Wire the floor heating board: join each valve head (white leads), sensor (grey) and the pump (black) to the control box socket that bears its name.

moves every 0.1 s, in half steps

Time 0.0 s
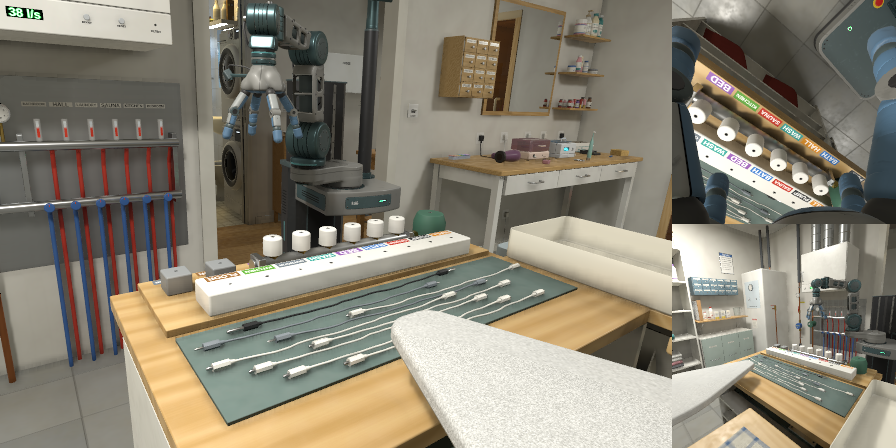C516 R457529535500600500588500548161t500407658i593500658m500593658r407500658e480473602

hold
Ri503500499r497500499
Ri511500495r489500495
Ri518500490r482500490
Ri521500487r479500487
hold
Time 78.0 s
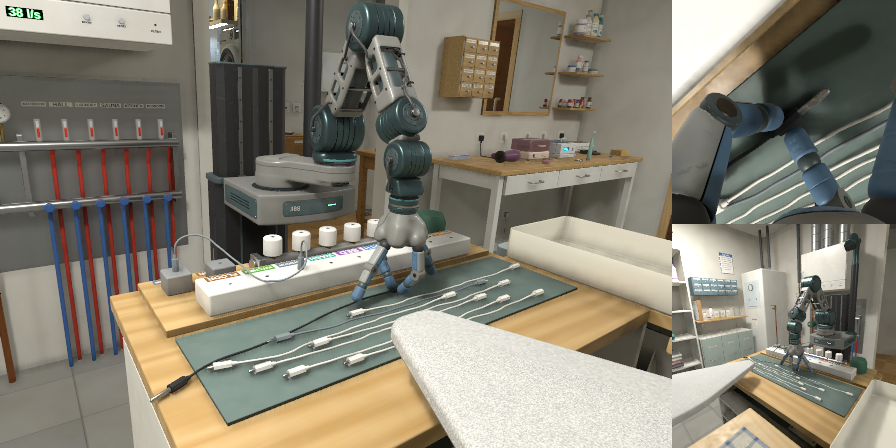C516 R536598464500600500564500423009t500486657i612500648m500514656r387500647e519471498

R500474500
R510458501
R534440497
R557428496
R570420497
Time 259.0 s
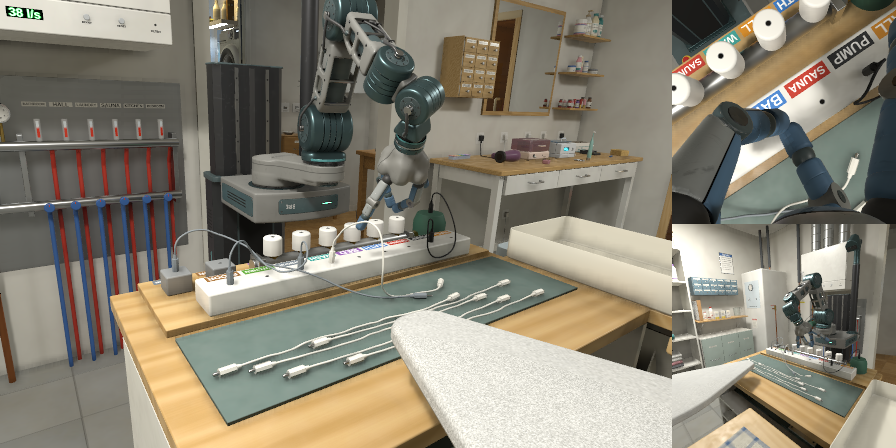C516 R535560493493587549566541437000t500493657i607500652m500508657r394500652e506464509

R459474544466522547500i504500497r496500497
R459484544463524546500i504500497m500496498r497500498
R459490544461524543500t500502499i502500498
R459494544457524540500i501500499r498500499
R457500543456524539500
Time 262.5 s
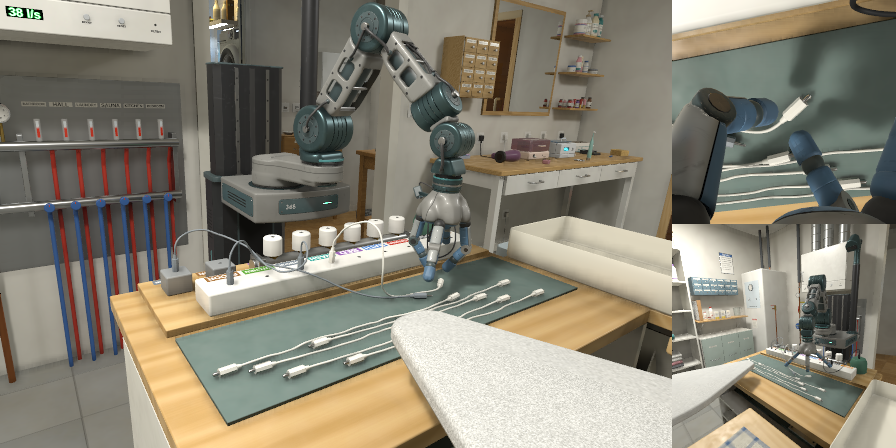C516 R559591475499600500593501464021t500480658i624500638m500520657r376500638e524471506

R500514500499498498500
hold
hold
hold
R509514496500496500500
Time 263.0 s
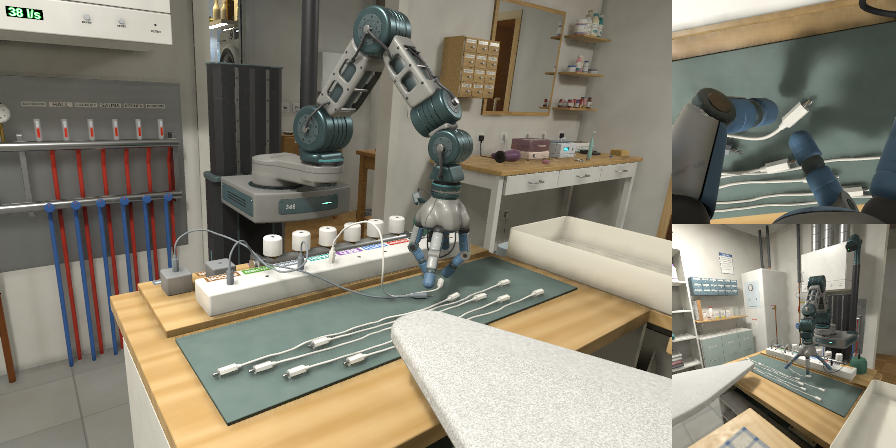C516 R559593475500600500594500465021t500480658i624500638m500520657r376500638e524472506

R518526495500492500500
R516530494
R506524498
R500514500
hold
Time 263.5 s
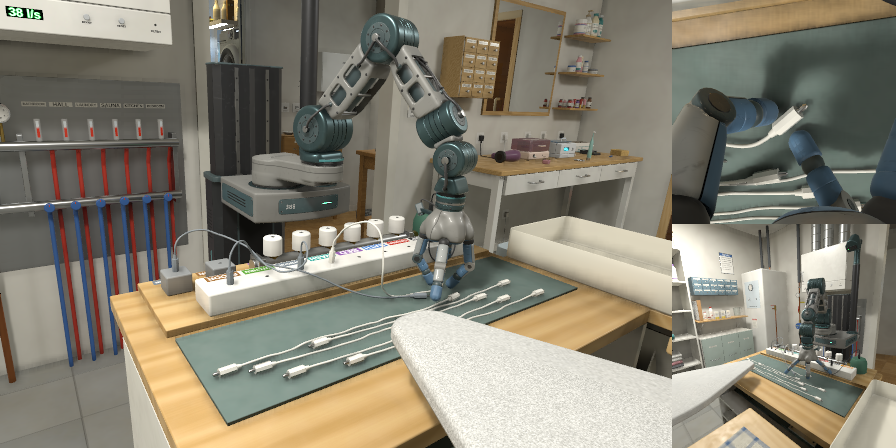C516 R562598474500600500595500468021t500480658i624500638m500520657r376500638e528476503

R500502500
Rt500501500
hold
Rt500505500m500495500
hold
Rt500506500m500495500
Rt500504498i499500501m500497498r501500501
Rt500505498i495500505m500495498r504500504
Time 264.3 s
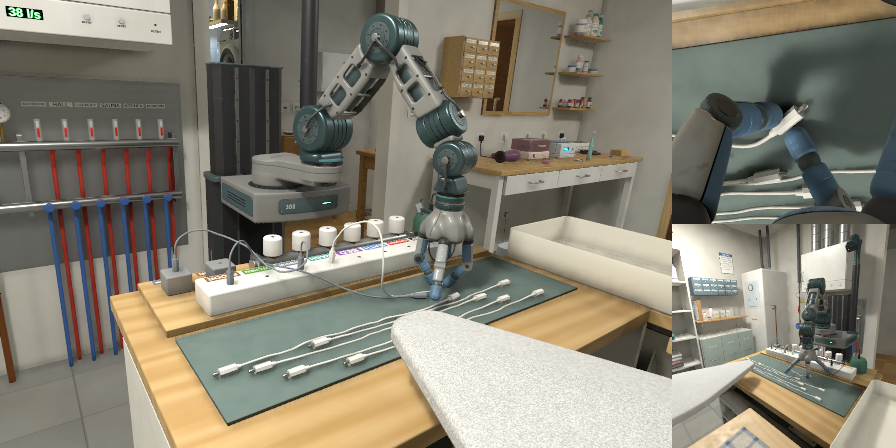C516 R562599474500600500595500468010t500485657i624500638m500514657r377500639e528476503

Ri493500506r505500505
Ri493500506r507500506
Rr504500503
Ri496500503
Rr502500502
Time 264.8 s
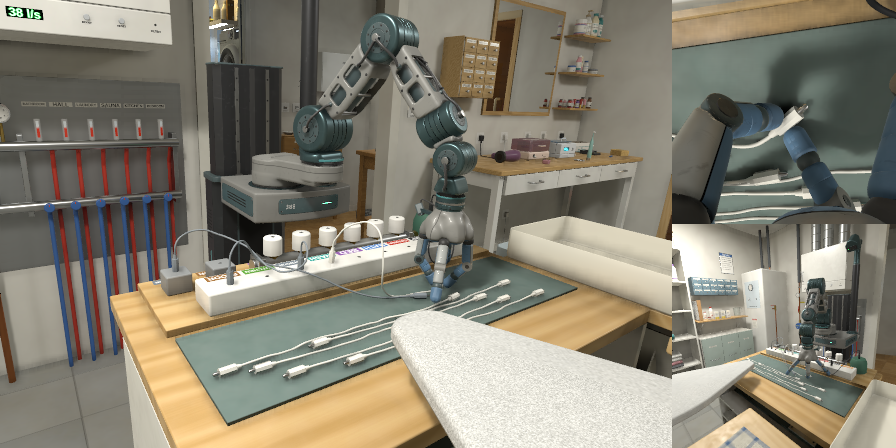C516 R562599474500600500595500468009t500486657i616500645m500513657r383500644e528476503

Ri497500502r504500503
Ri497500502
R500500500i496500502r501500500
R500496500i497500502r501500500
R500490500r502500501
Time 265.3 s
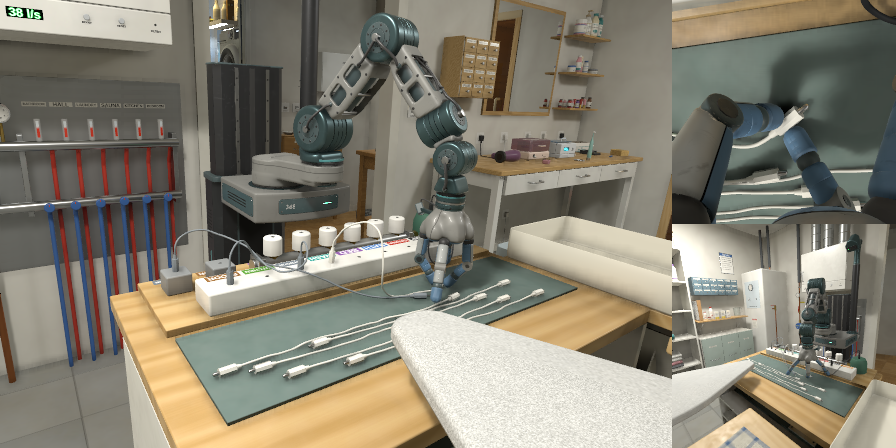C516 R562598475500600500595500468008t500486657i612500647m500513657r387500647e528476503

R500476500
R500462500
R498438501
R497416502
R487404509503504505500
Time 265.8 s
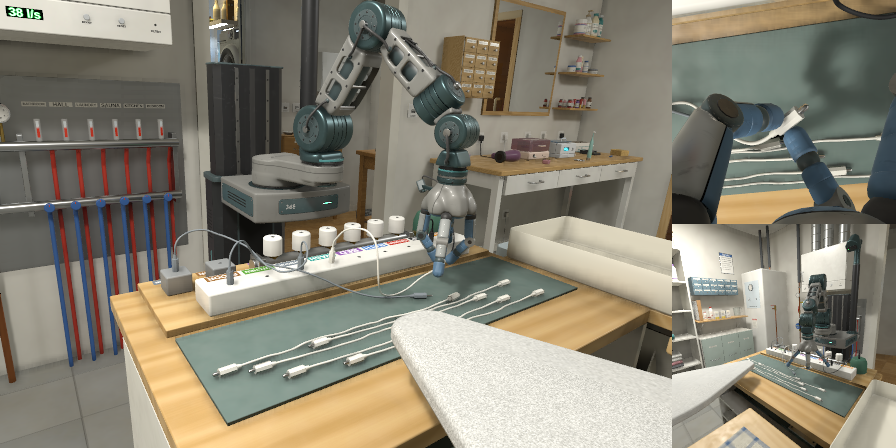C516 R561583475500600500595500468008t500486657i611500648m500513657r389500648e522470508

R473404518508510512500
R455420530512516521500
R438444541514520529500
R431476548516522535500
R431506548516522535500
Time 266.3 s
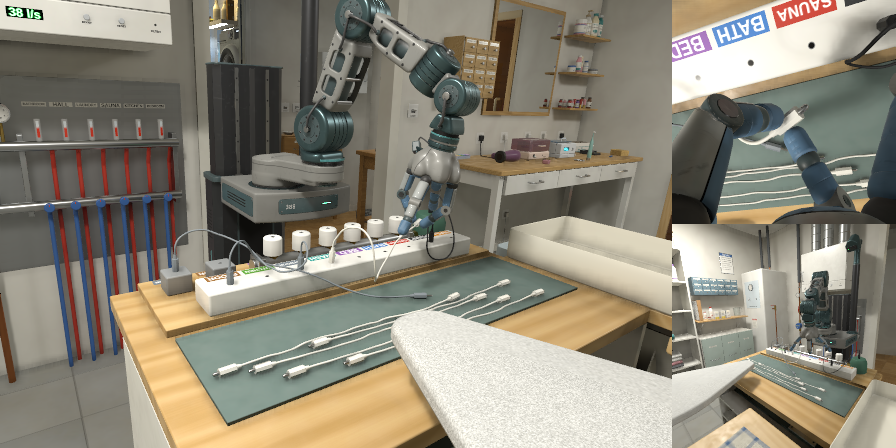C516 R547568485479597512586524454008t500486657i611500648m500513657r389500648e514464516

R449542536512516526500
R472568519506510516500
R488568508
R497554502
R500538500
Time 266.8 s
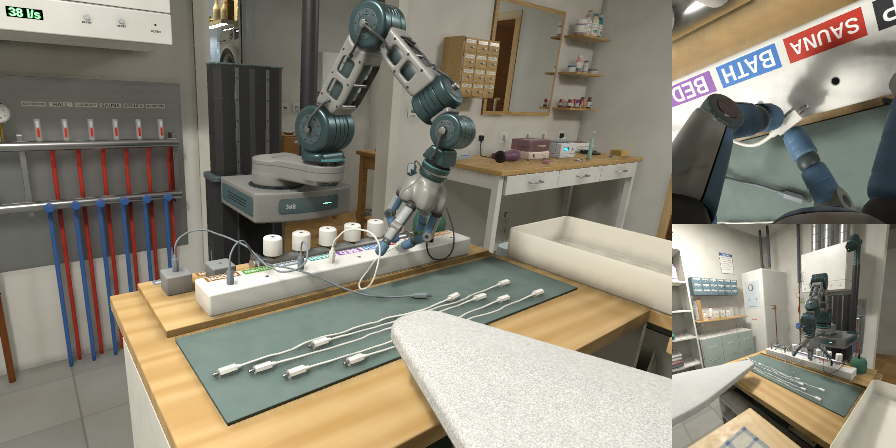C516 R541582489471594518580534450008t500486657i611500648m500513657r389500648e522469511

R502528499
R500518500
R497512502502500499500
R496508501508504494500
R494510499517508489500
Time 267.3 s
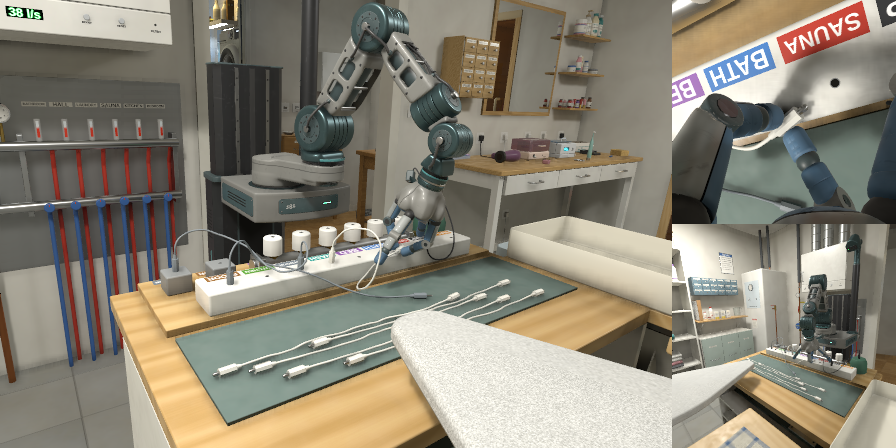C516 R541586489473594522580534450008t500486657i611500648m500513656r389500648e523471508

R493512497526510485500
R495510496531512482500
R494508494538516477500
R494510494540518473500
R495510496538516475500
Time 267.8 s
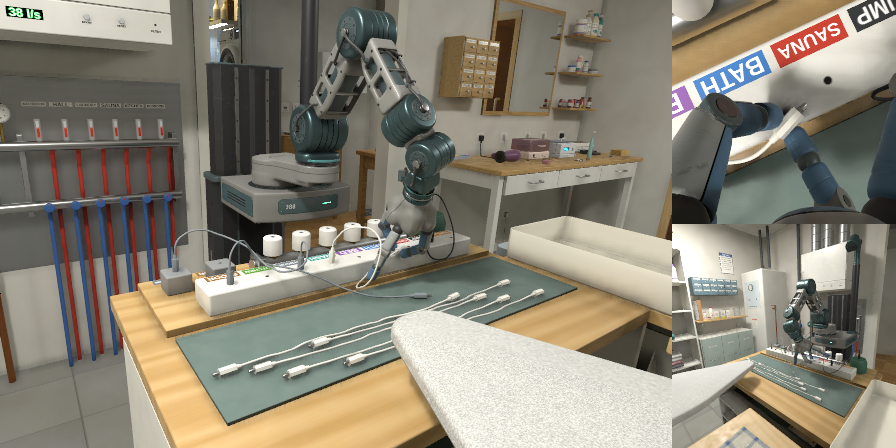C516 R540587488495586552579535450010t500485657i611500648m500514657r389500648e515476492

R496510498533514478500
R498510501519510485500
R498506501
R503496501
R504486499
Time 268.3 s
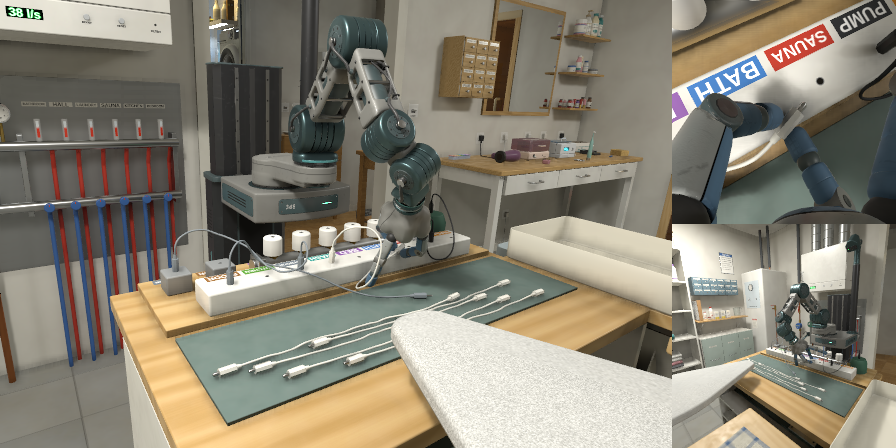C516 R540586488504579561580534450010t500486657i611500648m500514657r389500648e510481482

R502486499
hold
hold
hold
hold
R500460500t500505498i498500501m500493497r502500501
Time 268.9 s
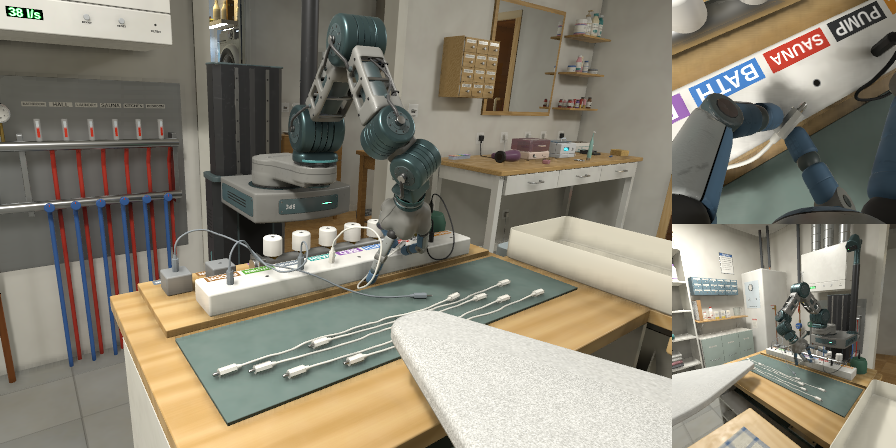C516 R540585488505579561580534450010t500486657i611500648m500514657r389500648e510480483

R498422501499500503500t500506497i494500504m500492496r505500503
R491402511495504511500i493500504m500491495r506500504
R483404518489508519500i493500504r506500504
R474420529481514529500i493500504m500491496r506500504
R465440538473518539500i494500503r507500504
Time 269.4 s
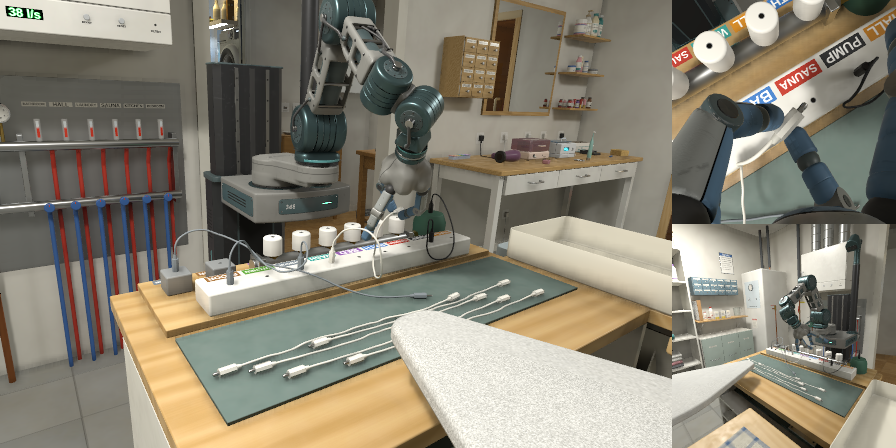C516 R537563491498584554572539442009t500486657i603500653m500514657r396500653e505467500

R461460543469522544500
R459474544466524547500i497500502
R458484542465524545500
R459488544461522543500
R458494545457522540500
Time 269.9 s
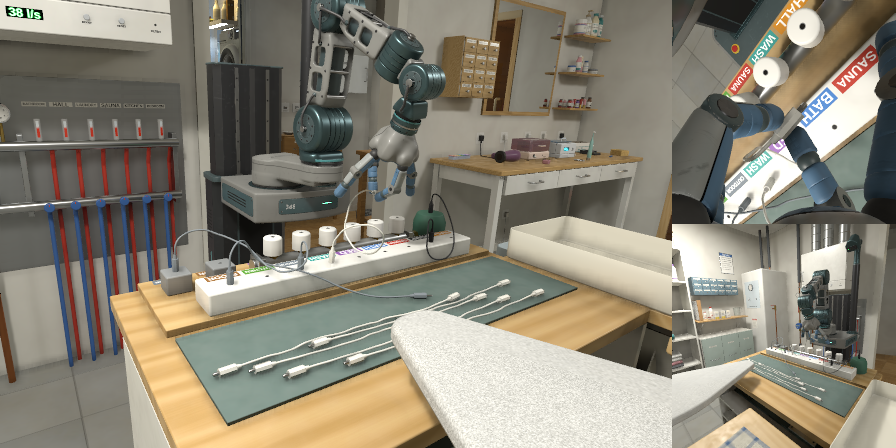C516 R525556501472591530540539417009t500487657i598500656m500514657r401500655e500459526

R458500545456524539500r502500500
R458506545455524537500
R460514541454522535500
R463536539456520531500e551500538
R469556533460516527500e581504540
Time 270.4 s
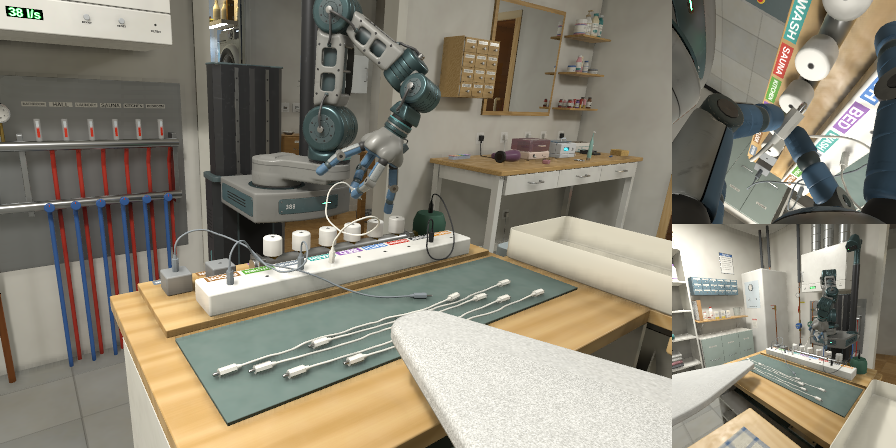C516 R514560512448585503512511401009t500487657i598500656m500514657r403500656e503459538

R480564520475510517500e590508534
R489558509490504507500e576512517
R497536502
R500512500
R500500500499498498500
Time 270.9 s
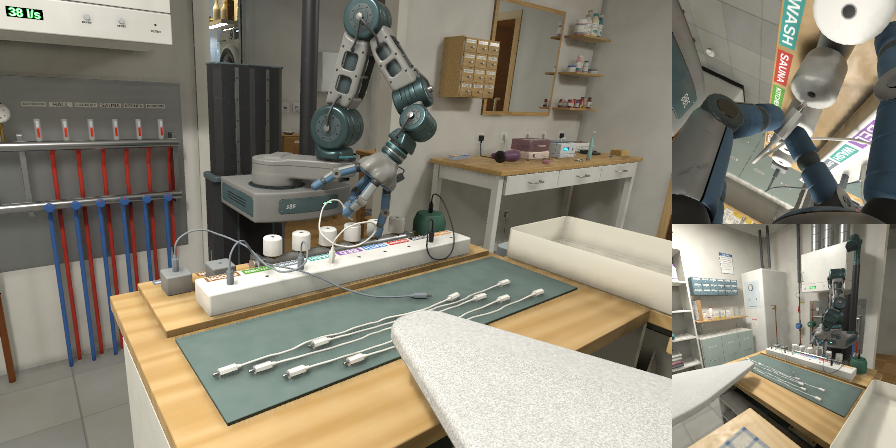C516 R511571514441581496506500400009t500487657i598500656m500514657r403500655e519461542

hold
hold
hold
hold
hold
R500508500
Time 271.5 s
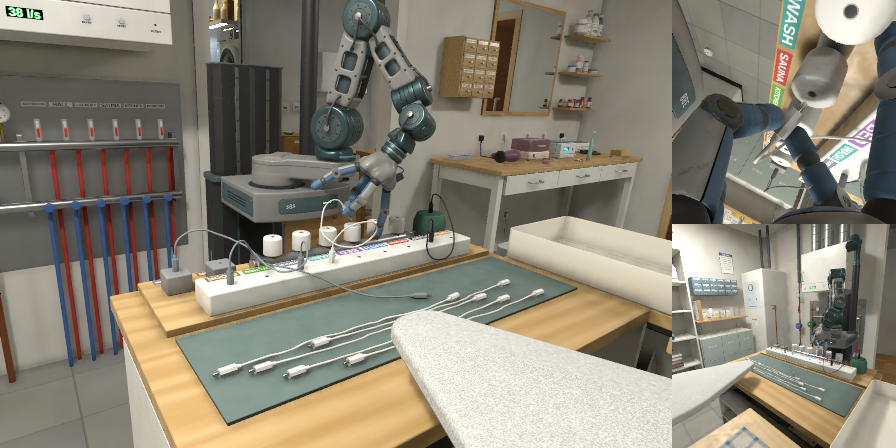C516 R511571514441581496507500400009t500487657i598500656m500514657r403500655e518461542

R502514499t500507497i501500499m500489494
R504514499m500488494
R506512501i500500499
Ri499500500
R502502499
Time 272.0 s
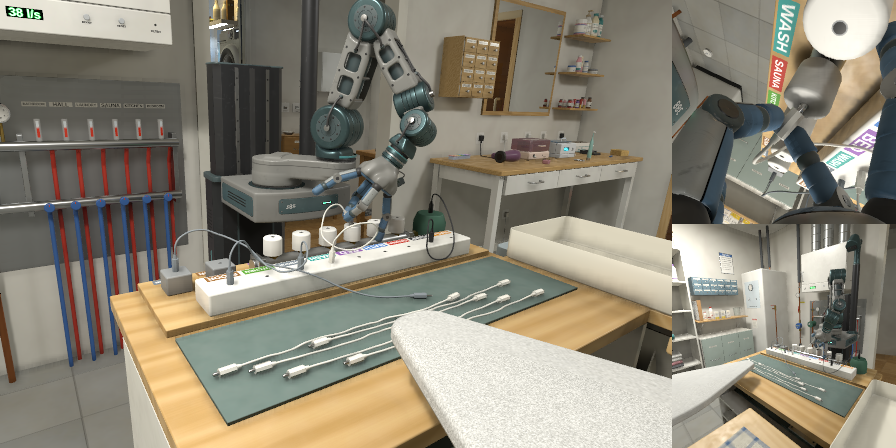C516 R512574515441581496507500400008t500487657i598500655m500514657r403500655e521462541

R504500499
R507498500
R510496501
R510498501
R510498501
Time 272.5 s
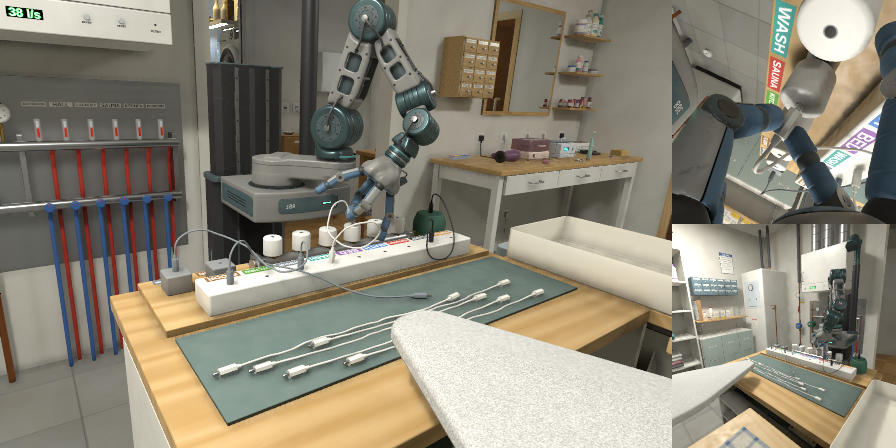C516 R514574515441581496507500400008t500487657i598500655m500514657r403500655e522462541

R510500501
R508500502
R507500500
R504500499
hold
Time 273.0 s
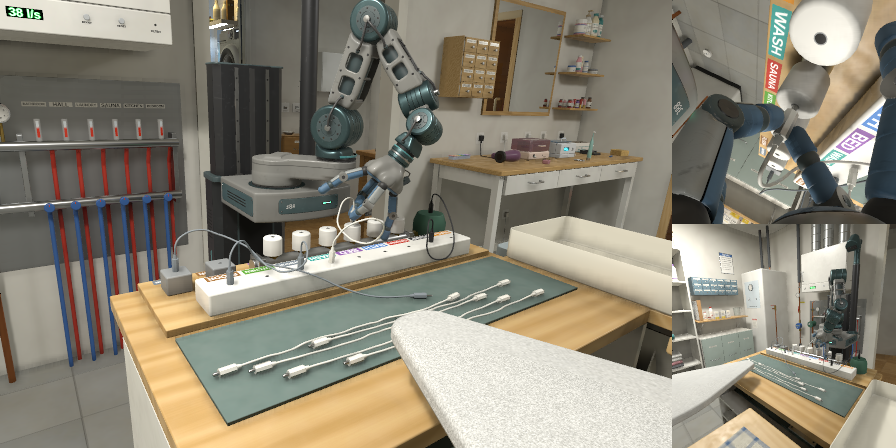C516 R516573515441581496507500400008t500487657i598500655m500514657r403500655e523462541

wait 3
Rt500510495i501500500m500485491r498500500
R500502500t500517490i504500499m500474483r495500498
R498504501t500523485i502500499m500465474r497500499
R497508499t500523485r499500500
R497510499i499500500r502500501
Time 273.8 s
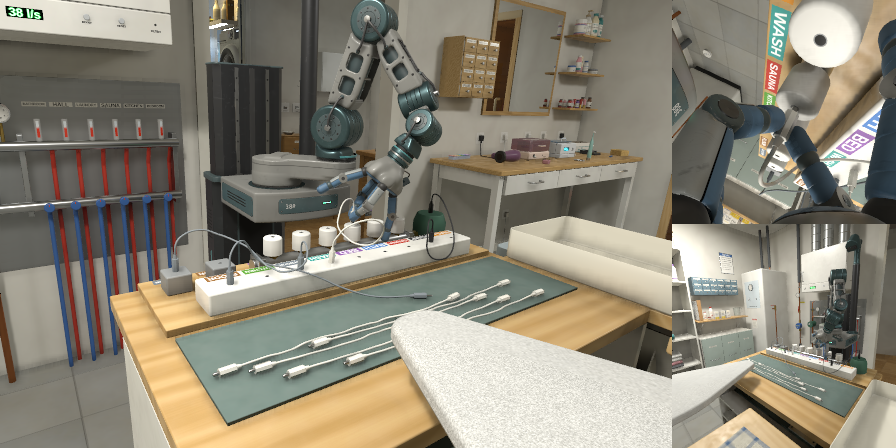C516 R515574515441581496507500400006t500488656i600500655m500513657r400500655e523462541

R500512500i498500501m500465474
R500514500i498500501
R500516500
hold
hold
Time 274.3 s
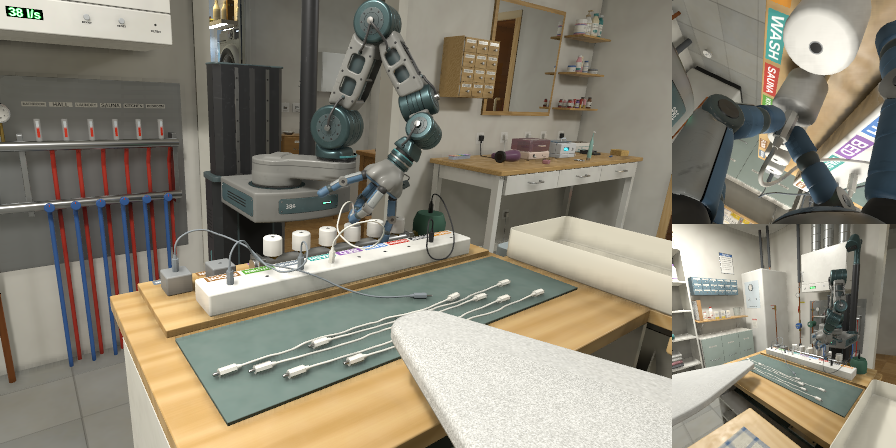C516 R515576515441581496507500400006t500488656i598500655m500513657r402500656e525463540

R500502500
R502498499
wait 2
Rt500517490m500473482r501500500
Rt500506497m500490495r501500500
Rt500499500m500501500r499500500
Rt500497500m500503500r499500500
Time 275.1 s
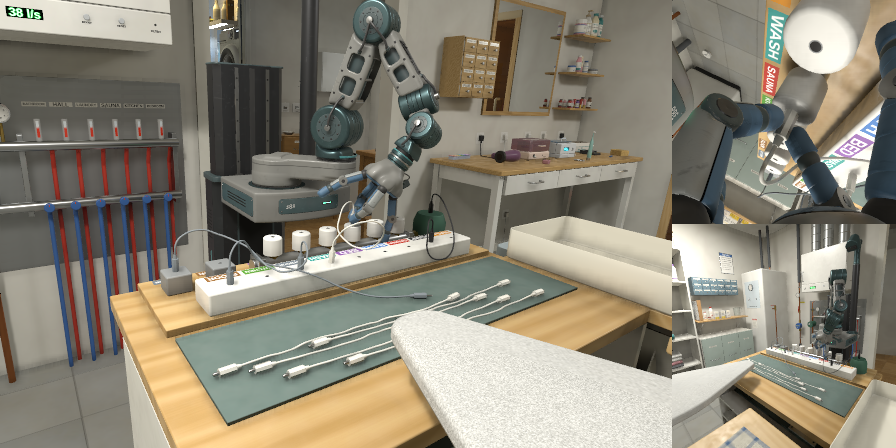C516 R515576515441581496507500400010t500486657i598500655m500515657r402500655e524463540

Rt500497500m500504500
R500500500
hold
Rt500498500i511500494r489500494
Ri515500491m500501500r485500491
Rt500498500i515500491m500501500r482500489
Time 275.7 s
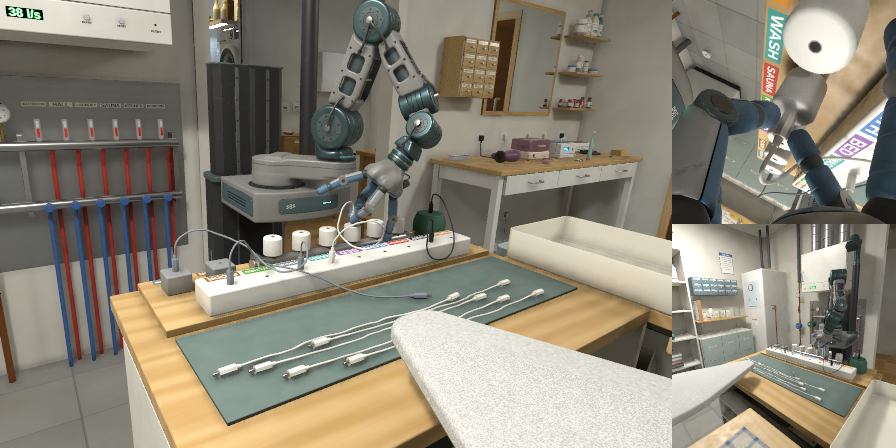C516 R515576515441581496507500400017t500482657i606500651m500518657r393500651e524463540

R500494500i513500491m500501500r486500490
R500460500t500499501i511500492r489500491
R500424500i509500493r493500494
R501400497499500498500i506500495m500501500
R503392491499500496500r498500498
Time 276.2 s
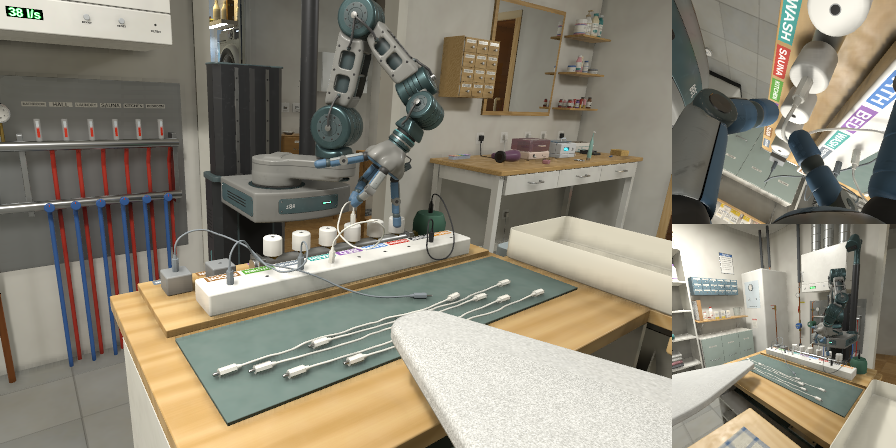C516 R516562514443582495508499400020t500481658i623500640m500519657r377500639e513460545

R512398478503500486500
R519412463505502475500r499500499
R526442445504502466500
R531474434504500459500
R537498425503498457500
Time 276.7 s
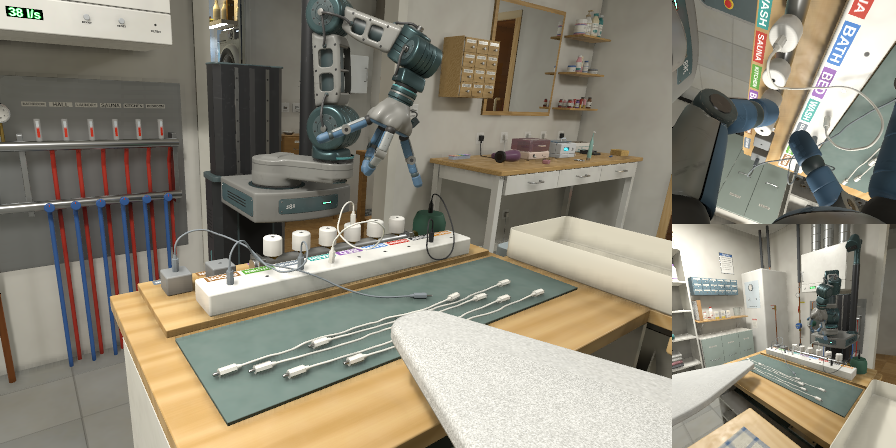C516 R522544503466594498508501400020t500481658i624500638m500520657r376500638e495459545

R538514420503498457500
R542528415502500460500
R545538412501500466500
R547548411501498476500
R548556413501498483500
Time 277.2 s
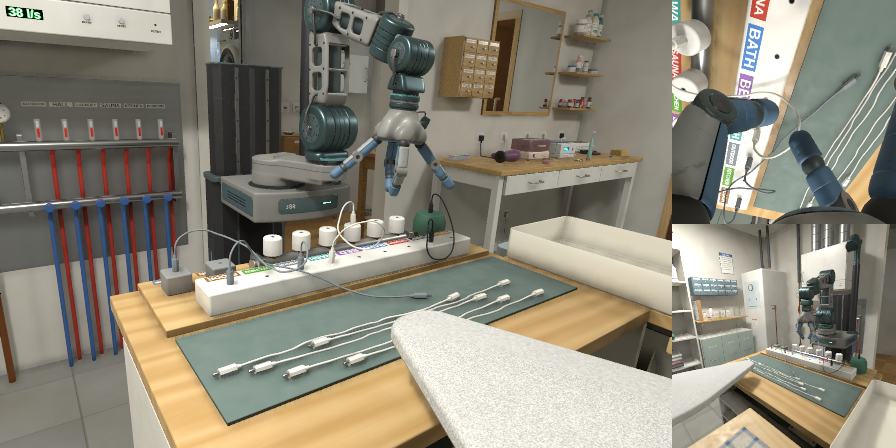C516 R534552481495600500509500400020t500481658i624500638m500520657r376500638e497459535

R546564417499500488500
R541572425
R536584435499498496500
R530596447
R520604465
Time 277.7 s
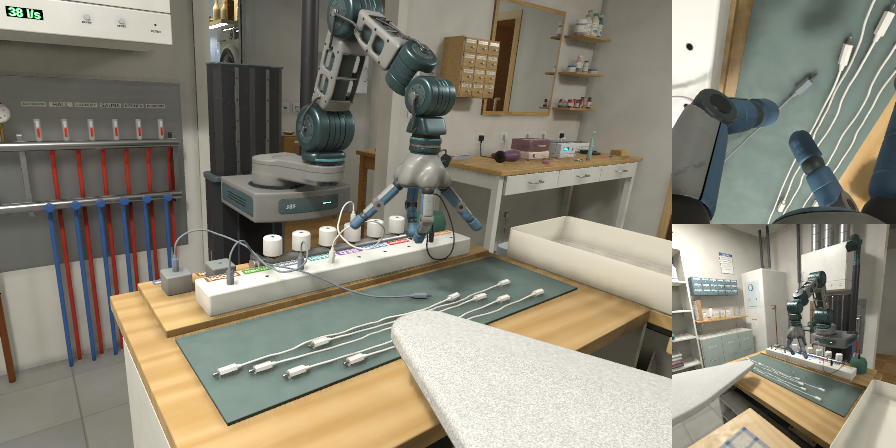C516 R544572463499600501510501401020t500481658i624500638m500520657r376500638e511465510

R509604482
R503592493
R501574497497500499500
R500542500
hold
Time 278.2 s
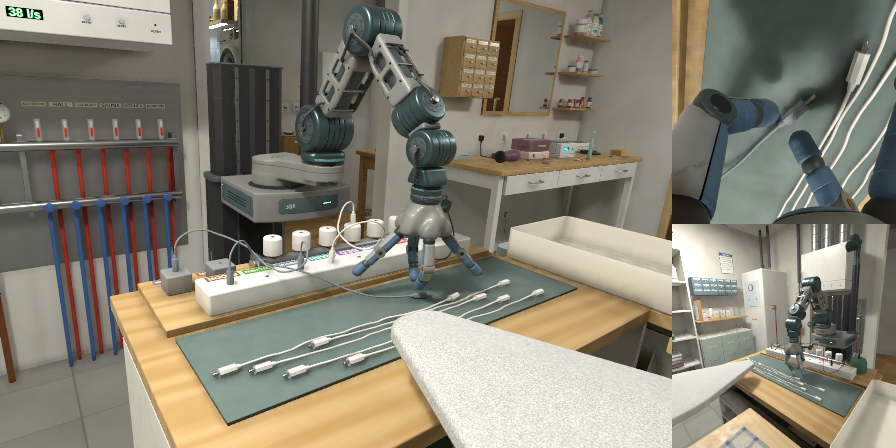C516 R546593460500600500510500401020t500481658i624500638m500520657r376500638e519473499

hold
R498500501
hold
R501506494
R503518486
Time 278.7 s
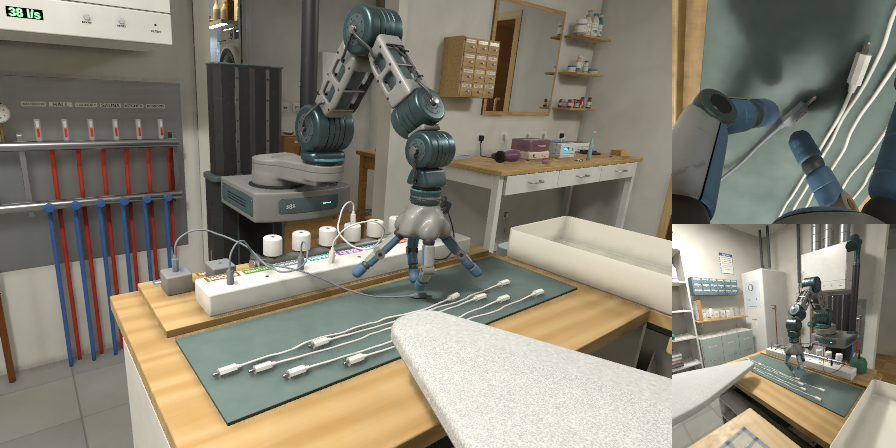C516 R546593460500600500510500401020t500481658i624500638m500520657r376500638e519473499

R503528483
R503528491
R501520497
hold
R500502500
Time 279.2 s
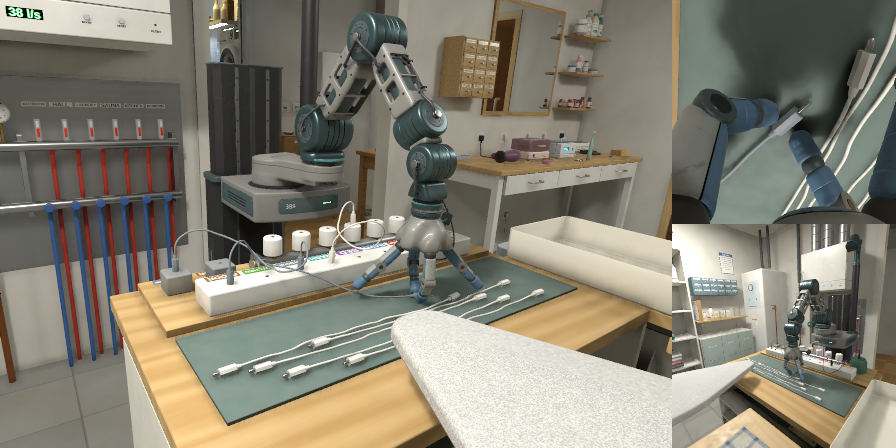C516 R546598458500600500510500401020t500481657i624500638m500520657r376500638e521477495

Rt500499500
hold
Rt500505500m500496500
Rt500504500
Rt500505500m500496500
Rt500502499m500498499
Rt500504498i498500502m500496498r502500502
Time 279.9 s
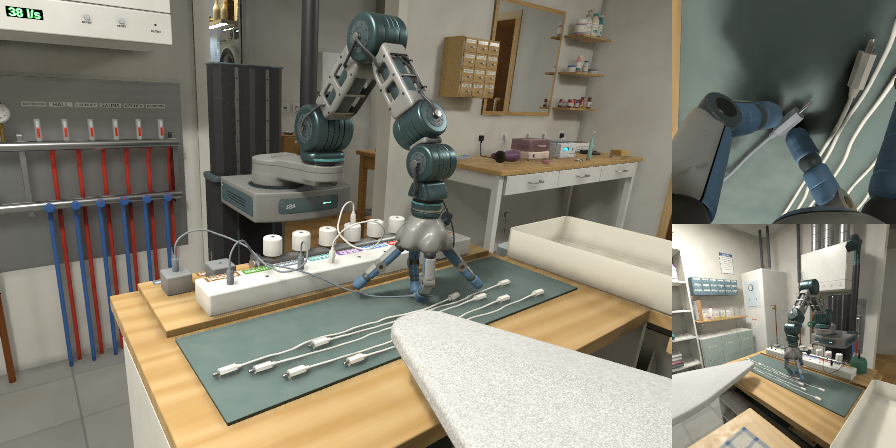C516 R546598458500600500510500401013t500484658i624500638m500516657r376500638e521477495

Ri496500504m500496498r504500504
Ri495500504r505500505
Ri496500504
Ri497500503r503500503
Ri496500503
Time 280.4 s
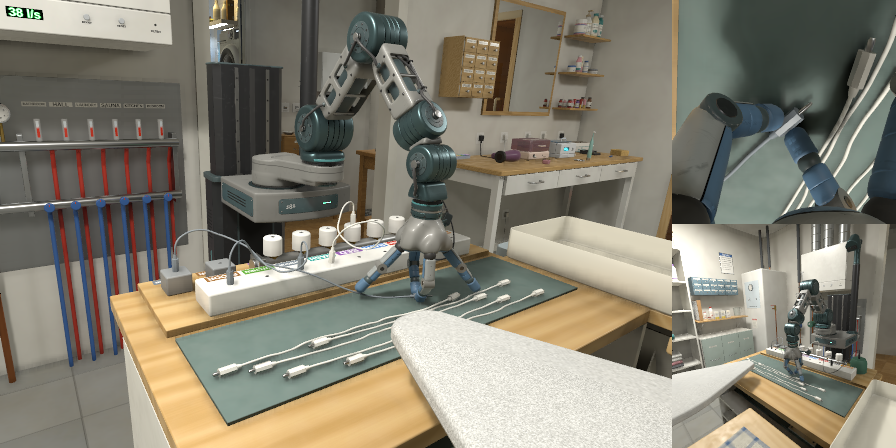C516 R546599458500600500510500401009t500486656i618500644m500514656r382500643e521477495

Ri498500501
Ri499500501
Ri497500502
Ri496500503
R500496500i498500501
R500492500i498500501
R500484500
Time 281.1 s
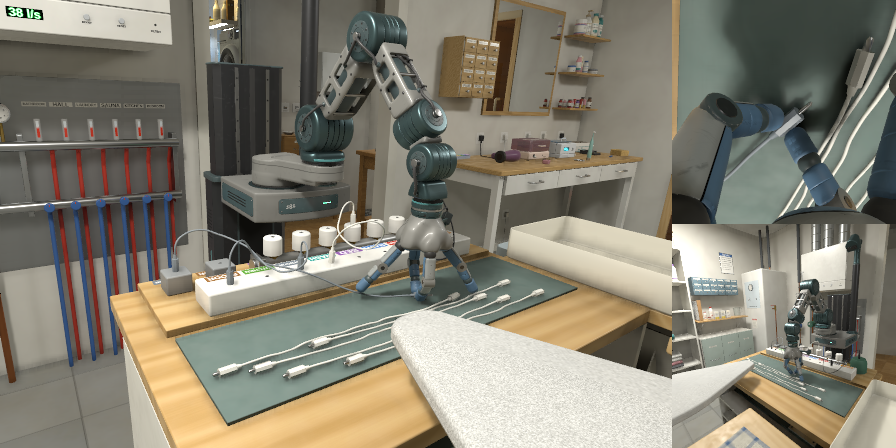C516 R546598458500600500510500401009t500486656i613500647m500514656r382500644e520476495

R498472501
R498452501
R498430504501496502500
R494418513503486505500
R488418529508470509500
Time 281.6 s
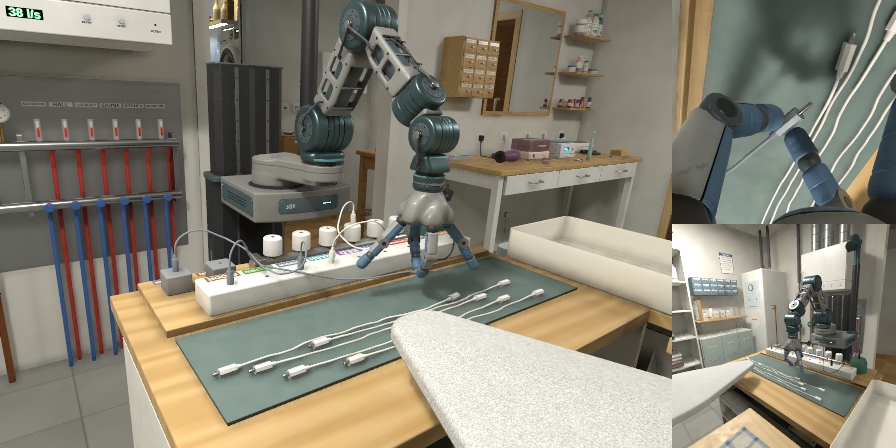C516 R546584459499600500514500401009t500487656i612500648m500514656r382500644e516470502

R482428545513456513500
R479444555515446516500
R477458559518442517500
R476470562523440516500
R474484563524440515500
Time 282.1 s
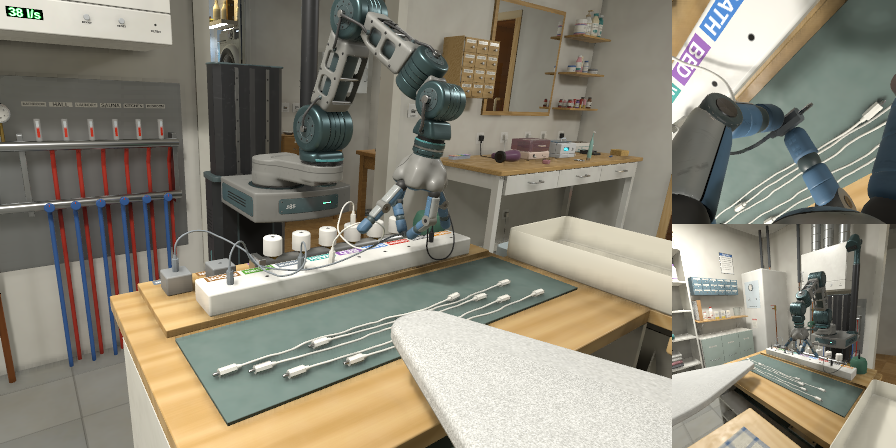C516 R540569473484598510557518420009t500487656i612500648m500514656r382500644e512464512

R474500563526440514500
R479526552524450511500
R487554530517468508500
R493564514509486503500
R497554507504496502500
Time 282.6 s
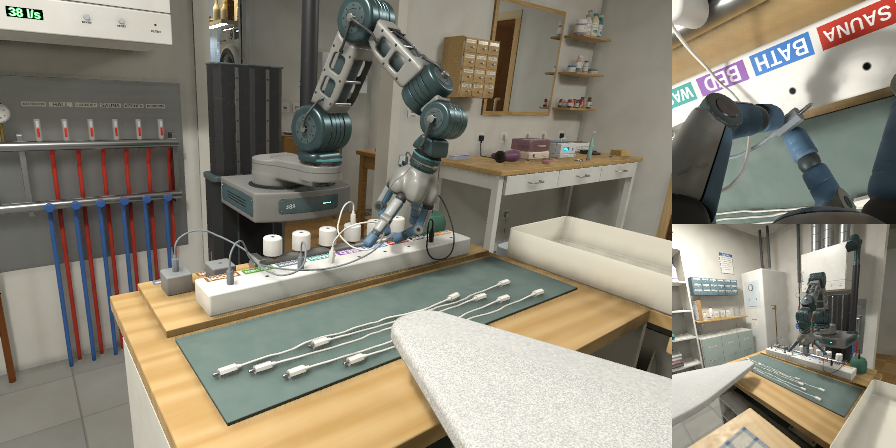C516 R535578484471594518580534450009t500487656i612500648m500514656r382500644e517467509

R499540503
R500530500
R500522500499500498500
R498514501
R496510501503502498500
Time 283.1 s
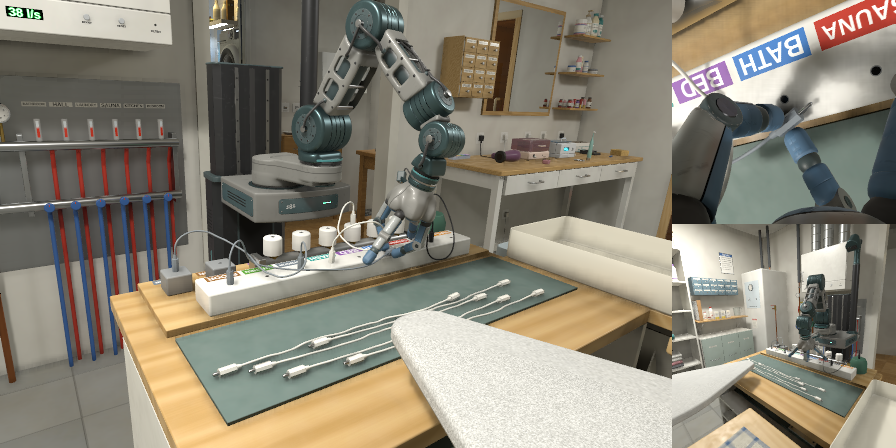C516 R535585485471594518580534450009t500487656i612500648m500514656r382500644e520470506

R494508499512504492500
R493510497520508487500
R494510494528512481500
R494508494534516480500
R494508494539518476500
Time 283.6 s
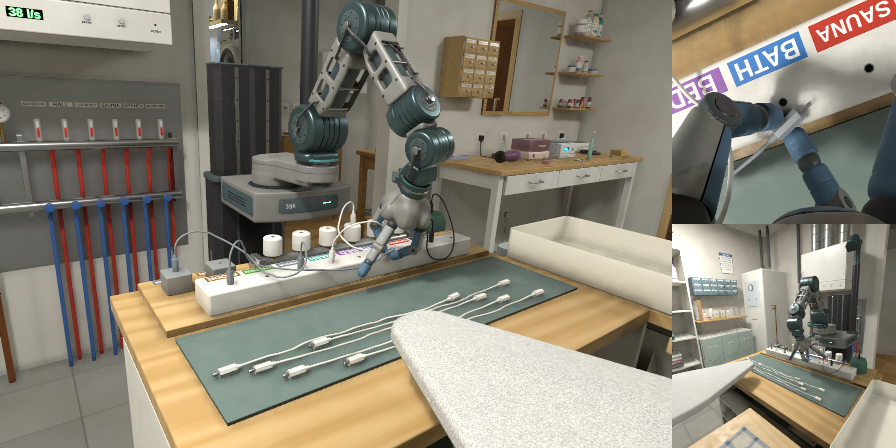C516 R534587485484591538580535450010t500486656i612500648m500514656r382500644e514472495

R494508494540518473500
R495508496537516476500
R496508498527512482500
Rt500502500
R500500500
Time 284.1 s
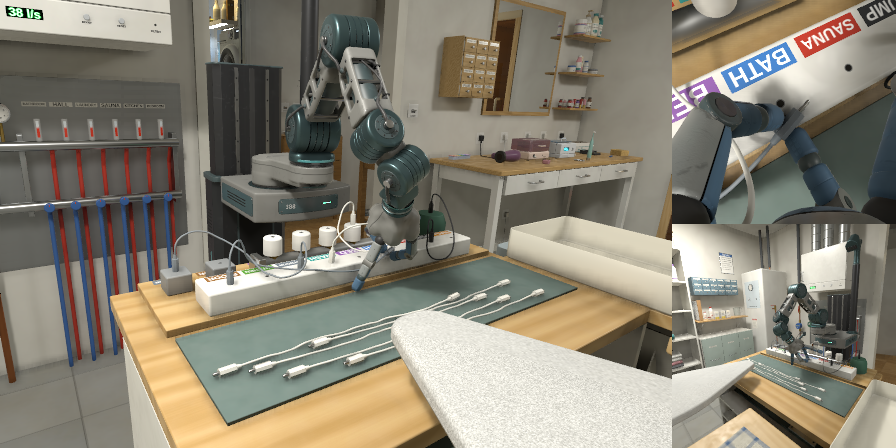C516 R533587484503579561580535451010t500486656i612500648m500515656r382500644e506481480

R502488499
R502484499
R502488499
hold
hold
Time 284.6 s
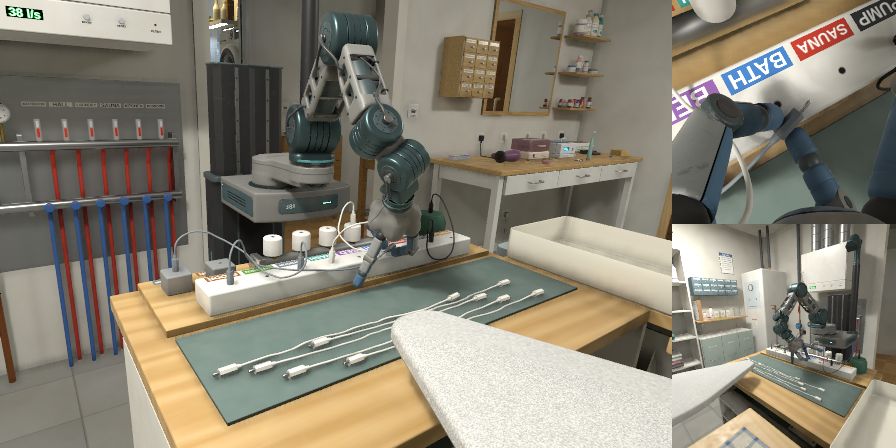C516 R534584484504579561580534450010t500486657i612500648m500515656r382500644e506479481

hold
hold
R503486498481500501500t500503498i499500501m500495498r501500501
R504472495461500502500t500505498i496500503m500493497r503500502
R503462498451500502500i493500504r505500504
R501464494449500503500t500505498i493500504m500492497r506500504
